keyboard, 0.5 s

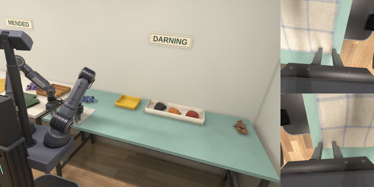R -460 834 1276, 0 100 0, 28 0 96, 28. L -689 834 1342, 0 100 0, -27 0 -96, 28. Base. Camera 861, 3 40 92, 100 -8 0

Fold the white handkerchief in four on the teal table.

R> f9 L> f9 s1 i1
